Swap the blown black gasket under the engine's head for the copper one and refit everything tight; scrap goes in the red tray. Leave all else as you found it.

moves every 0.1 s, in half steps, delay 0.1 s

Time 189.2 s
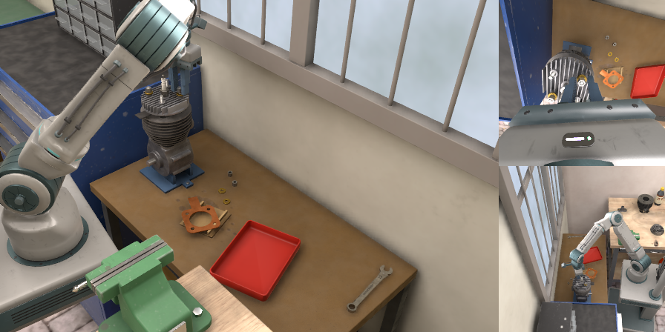C538 R458671544500600500580500439022e457593459

R501500498499616502500
R500500500499616502500e449468515
R498500499500618500500
R502500501498618499500e457476516
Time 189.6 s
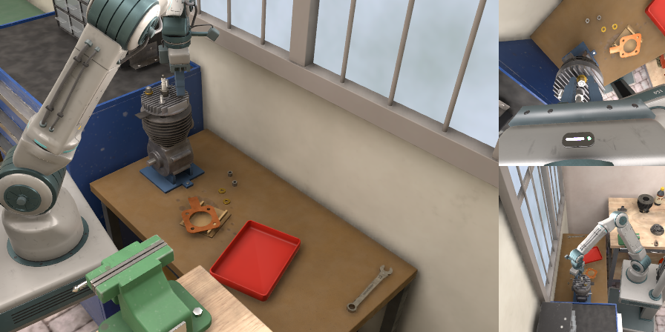C538 R458671544500600500520500402022e446585461

R500498500498616499500
R500500500499616502500
R500500500500618500500e463484513
R500500500500618500500
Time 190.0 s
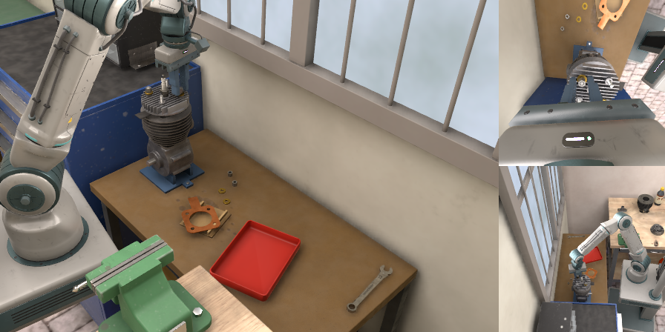C538 R458671544500600500441500419022e437580465

R500500500499618502500
R500500500499610502500
R500500500500570500500
R502500501498528499500
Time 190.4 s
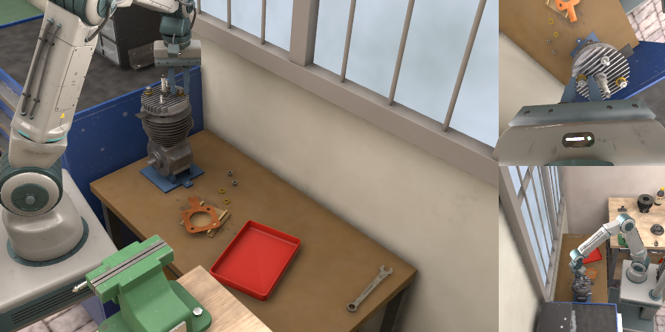C538 R458671544499600500400499498022e430578468

hold
R500500500500500500478
hold
hold
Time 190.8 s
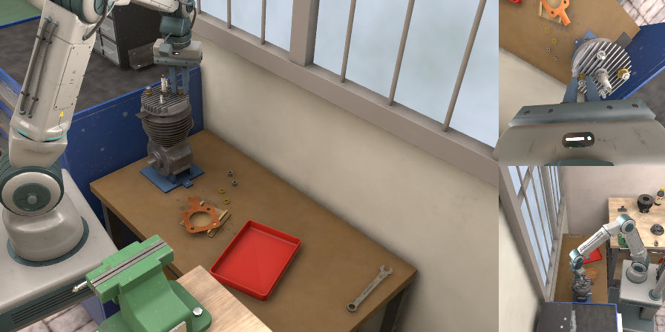C538 R458671545500600500401500511012e430578468

hold
hold
hold
R501500498500454500500
R501500498500408500500
